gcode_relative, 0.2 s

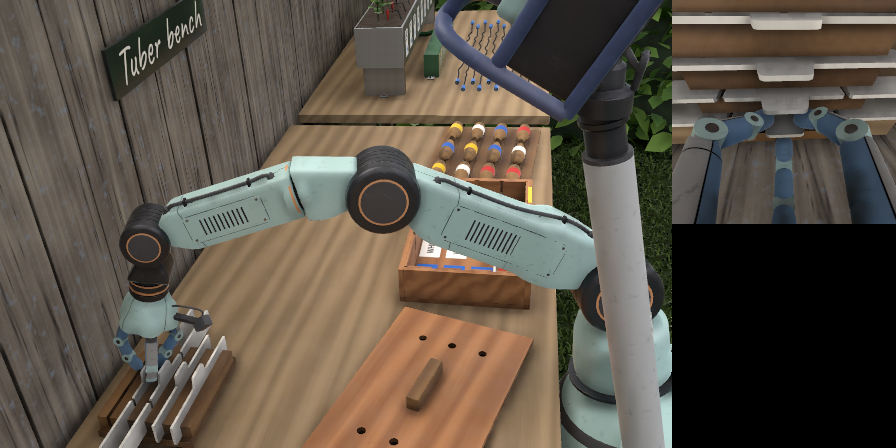R 636 280 66, 19 9 -98, 32 93 15, 23, tips 0 -20 146, 17 10 147, -17 10 146. Base. Camera -81 975 846, 39 -77 -50, -91 -40 -9

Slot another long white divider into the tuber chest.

G91 G1 X0.0 Y0.0 Z0.0 A0.0 B0.0 C0.0 S14.1
M100 (thumb) 0.0 3.4 -0.1
M100 (index) -5.3 -3.2 -0.1
M100 (middle) 3.9 -1.8 0.0
